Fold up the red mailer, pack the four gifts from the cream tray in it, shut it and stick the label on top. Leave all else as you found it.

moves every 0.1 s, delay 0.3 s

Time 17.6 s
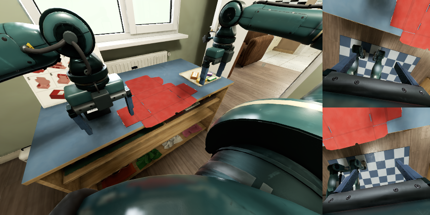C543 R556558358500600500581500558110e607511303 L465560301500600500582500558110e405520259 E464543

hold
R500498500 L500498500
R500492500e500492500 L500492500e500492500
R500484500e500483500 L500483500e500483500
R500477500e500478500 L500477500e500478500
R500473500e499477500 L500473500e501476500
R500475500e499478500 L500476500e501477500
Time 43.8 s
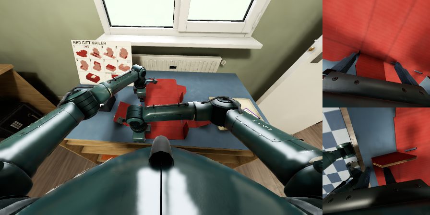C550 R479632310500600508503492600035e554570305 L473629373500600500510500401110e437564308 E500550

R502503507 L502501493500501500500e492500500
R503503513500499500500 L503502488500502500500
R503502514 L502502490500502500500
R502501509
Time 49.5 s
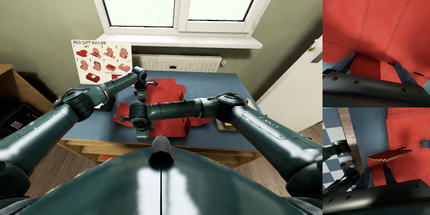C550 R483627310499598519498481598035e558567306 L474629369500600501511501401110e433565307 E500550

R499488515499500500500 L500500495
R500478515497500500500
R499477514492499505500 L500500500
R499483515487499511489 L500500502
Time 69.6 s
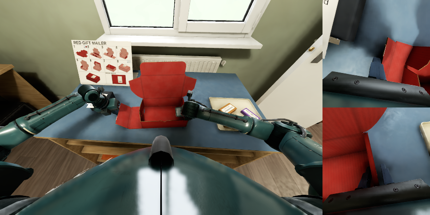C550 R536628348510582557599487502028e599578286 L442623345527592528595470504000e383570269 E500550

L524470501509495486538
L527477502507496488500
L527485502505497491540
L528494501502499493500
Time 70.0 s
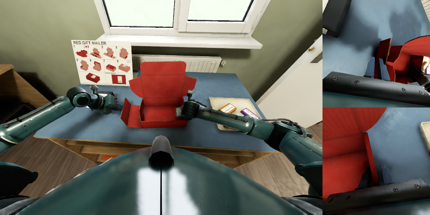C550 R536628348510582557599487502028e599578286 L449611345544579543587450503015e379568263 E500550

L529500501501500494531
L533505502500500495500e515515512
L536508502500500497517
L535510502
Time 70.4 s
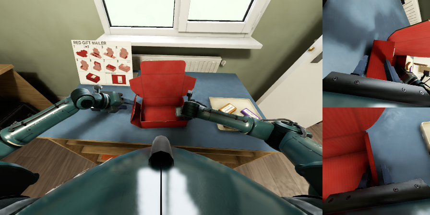C550 R536628348510582557599487502028e599578286 L461605346552570549579439503051e381571263 E500550

L530513501499501502500
L519517501499501504500
L509519500500500506496
L504519500500500509500
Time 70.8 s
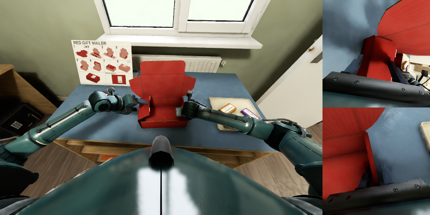C550 R536628348510582557599487502028e599578286 L476609346555568549577436503073e389579269 E500550

L502518500499500511490
L500516501499500511500
L501516500499501511490
L499516500499501513488
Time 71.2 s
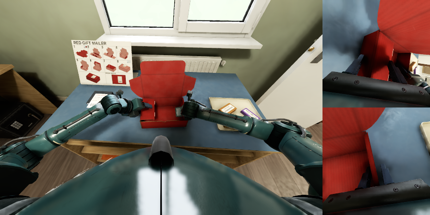C550 R536628348510582557599487502028e599578287 L480616347547573549584445503066e395584273 E500550

L499514499499500514490
L498513500498500514490
L497511500498500514490
L496510500499500515461
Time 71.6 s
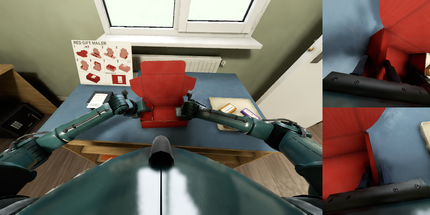C550 R536628348510582557599487502028e599578286 L479621347531581549593463503045e399585276 E500550

L495508500499500516500
L494506501501500513500
L495504502503500508500
L495502503504500506500
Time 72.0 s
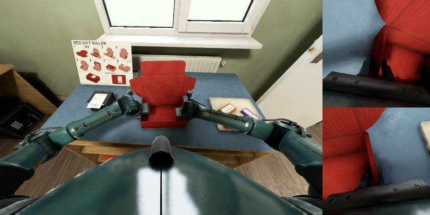C550 R536628348510582557599487502028e599578287 L476624346509587548599488504023e406585283 E500550

L495501504503500505500e500497504
L496501504502500503500
hold
hold
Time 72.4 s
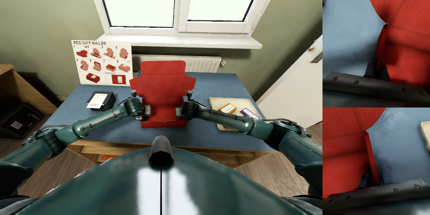C550 R536628348510582557599487502028e599578287 L475625346500586552600498503011e408585284 E500550

hold
hold
L497500503501499500519
hold
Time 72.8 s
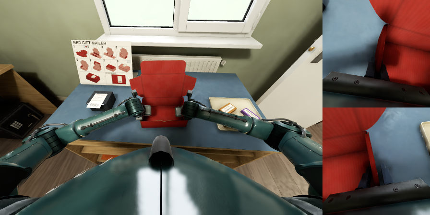C550 R536628348510582557599487502028e599578287 L475624347499585552600500503009e408584285 E500550

hold
L498501501
hold
hold
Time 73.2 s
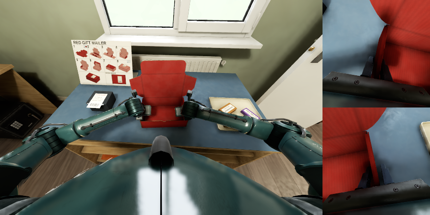C550 R536628348510582557599487502028e599578286 L474624347498585553600500503024e408584285 E500550

L498501501501500504500
L495500503503501511500
L493499504504500513500
L492500504503500508500
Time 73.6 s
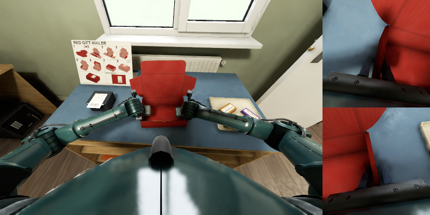C550 R536628348510582557599487502028e599578287 L474624347497584554600502503028e408584285 E500550

L492503503
L493508502500499502500
L495512502
L496516501
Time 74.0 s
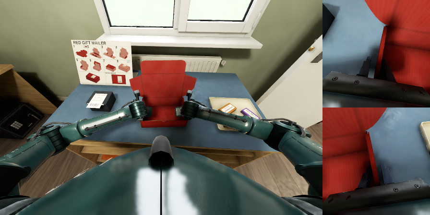C550 R536628348510582557599487502028e598578287 L473624348489581557599512502030e410584287 E500550

L496517501
hold
L496513502
L496513502
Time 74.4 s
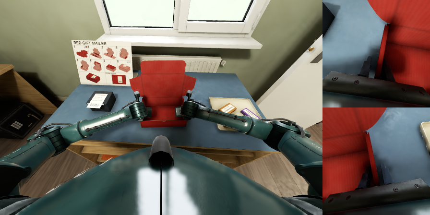C550 R536628348510582557599486501028e598578287 L472626348488581557599513503028e410584286 E500550

hold
hold
R500495504501498500500 L498513502
R499481507500498500512e503489506 L499513501
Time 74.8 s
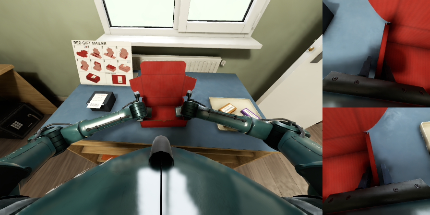C550 R536628348510582557599486501028e598578287 L472626348488582556599513503028e410585287 E500550

R498464500496499505500e508482507 L499513501
R500456488490500510540e514480503
R514460489488504510540
R529469497488508509500 L500510501
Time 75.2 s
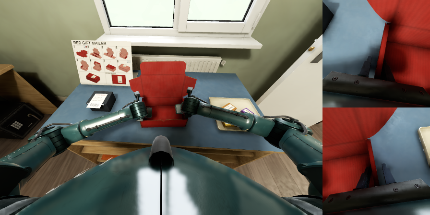C550 R535620349507584554599489503040e600574289 L472627348488582555599513503028e411585286 E500550

R545481506490514507500 L504498502
R557491511490520506500 L508482502502499500512
R561498510488527507500 L508463495498499495500e500489510
R560501508486534507500e513489491 L504452486491498490500
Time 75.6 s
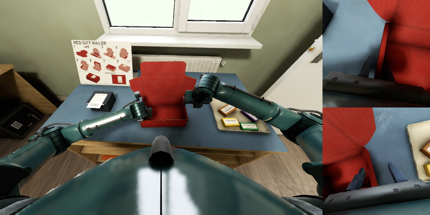C550 R544606346501591541600502495071e607568287 L472627347488583555599513503028e411585286 E500550

R559502507485537507500 L497453486486495486500
R558502507485536508500 L492457490484490483500
R557504507486534508500 L486461494482484481500e489486504
R553506507488529506500 L482464498480480480500e481476505
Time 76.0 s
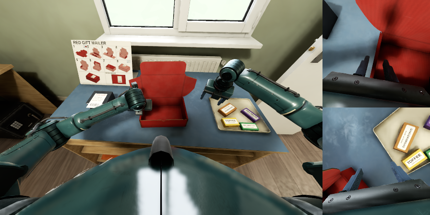C550 R570605350505597522587506451080e614563281 L475611344495588547600503504040e410581289 E500550

R546511507493517503500 L480465501480479479500e476468504
R537514507498506501500 L480464501480478479500e477472500
R522511504 L481464501480478479500e480477497
R508505502 L482464503480479479500e483481496
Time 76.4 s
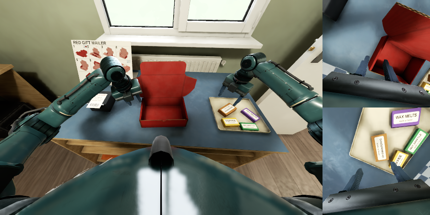C550 R597608353500600500554500416080e616560281 L467592342517597520591477535040e402570291 E500550

R502502501 L484464506480479479500e489487497
L488465510480478479500
L494467518480478480500
L499468525481478480500
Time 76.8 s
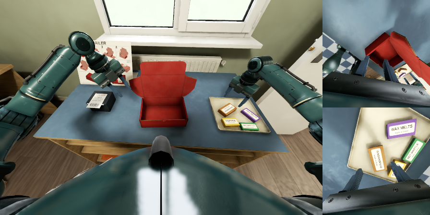C550 R603611354500600500553500415080e616560281 L460578343540592503568468566040e396563290 E500550

L501468528481478480500
L501469528481478480500
L500469528482479480500
L500472527484481482500
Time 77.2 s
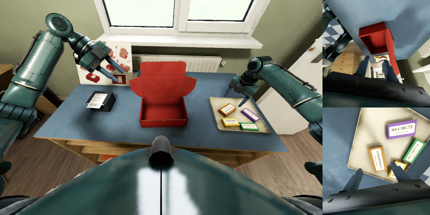C550 R603611355500600500553500415080e616560281 L458561353570571495527479594040e398560294 E500550

L500482517490487489500
L500493507496494495500
hold
L500500501
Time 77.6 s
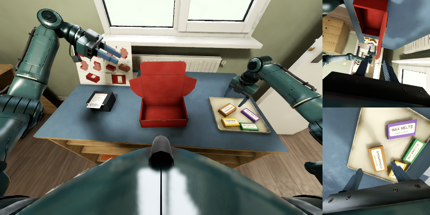C550 R603611355500600500553500415080e616560281 L458550363586551502498499600040e401558297 E500550

hold
hold
hold
hold
hold
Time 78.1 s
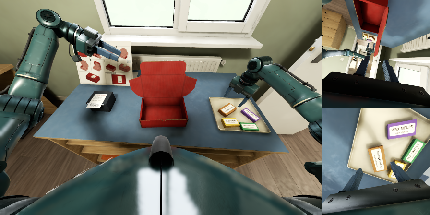C550 R603611355500600500553500415080e616560281 L458549364587550503497500600040e401558297 E500550

L499500499
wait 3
R502519497
R503537494
R502542496
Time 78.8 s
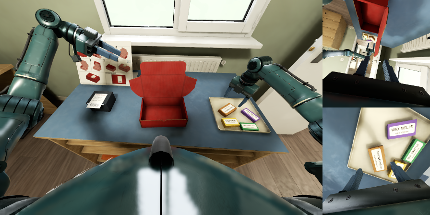C550 R603611355500600500553500415080e616560281 L458549363587550503497500600040e401558296 E500550

R500536499
R500525500
R501513500
R500505500
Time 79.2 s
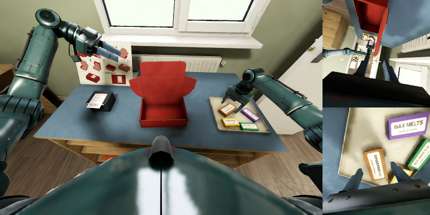C550 R604625353500600500553500415080e615565279 L458549363587550503497500600040e401558296 E500550

hold
hold
R500500500500500500469
hold
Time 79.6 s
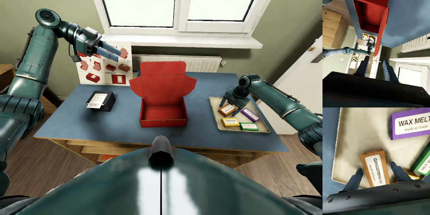C550 R604631353500600500553500415080e614568279 L458549363587550503497500600040e401558296 E500550

hold
hold
hold
hold
R500497500
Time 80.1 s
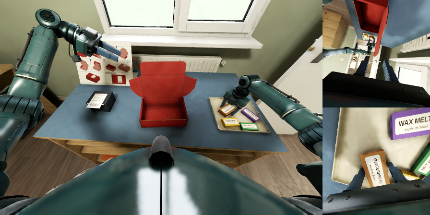C550 R604631353500600500553500415062e614568279 L458549363587550503497500600040e401558296 E500550

R500481500
R500465500500500500490
R500473500
R500490500
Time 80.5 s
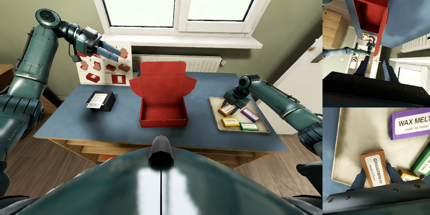C550 R604630353500600500553500415055e614567279 L458549363587550503497500600040e401558296 E500550

hold
hold
hold
hold
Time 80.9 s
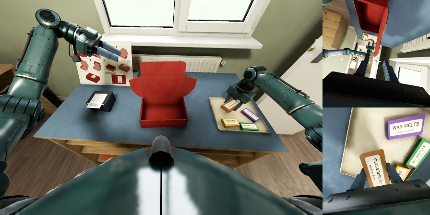C550 R604621353500600500553500415055e616564279 L458549363587550503497500600040e401558296 E500550

R491476499e503490502
R478455496500498500500e505483504
R459463493500488500500e499491507
R443485490499477500500
R436495490499472500500
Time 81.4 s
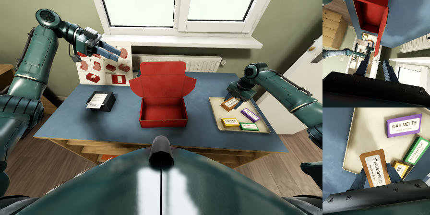C550 R599611352500600501554500416055e617561280 L458549363587550503497500600040e401558296 E500550

R435496490500471500500 L500500500
R434496489500471500500
R435496490500472500500
R436497493500477500500
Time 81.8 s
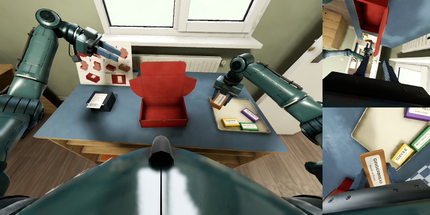C550 R576607349500600500579500438055e613562283 L458549363587550503497500600040e401558296 E500550

R438500496500483500500e466503524
R438501498500486501500e462502523
R438502499500488501500e459502521
R438502498500488500500
